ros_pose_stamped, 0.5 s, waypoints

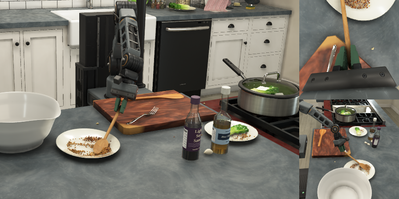R 531 -244 1000, 29 -41 -86, -65 -75 14, 11. Camera 2032 -1020 1638, -81 49 -33, 50 86 5
pose: {position: {x: 0.5311, y: -0.2441, z: 0.9996}, orientation: {x: 0.911, y: -0.321, z: 0.212, w: 0.150}}
gripper: {position: 0.0115}

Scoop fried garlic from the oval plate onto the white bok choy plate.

pose: {position: {x: 0.5331, y: -0.2414, z: 1.0016}, orientation: {x: 0.902, y: -0.349, z: 0.229, w: 0.110}}
gripper: {position: 0.0000}
